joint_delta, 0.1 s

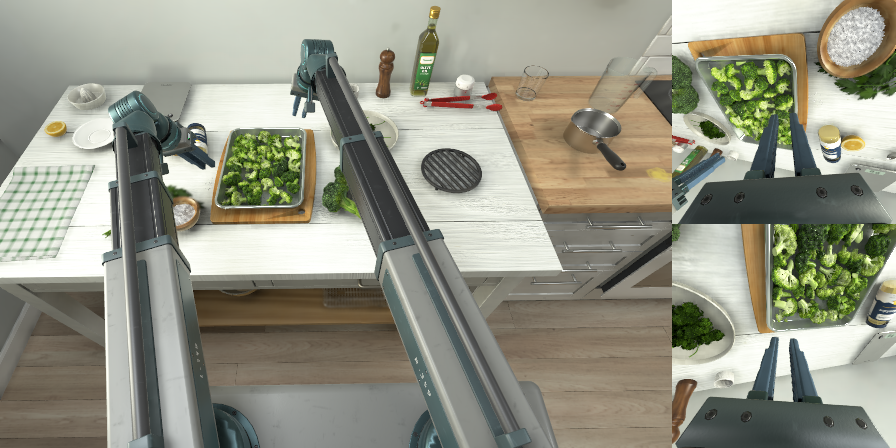R joints -15 197 197 10 -68 15, 899 90 147, 33 25 -91, 0 96 27, 15. L joints 20 117 91 21 -78 -20, 699 320 147, 32 -26 -91, 1 96 -27, 16. Torso joints 776. Camera 35 0 816, 58 -1 -82, -2 -100 0

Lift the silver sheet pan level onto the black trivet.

R501498498505508497500 L504499499510503494500 T472
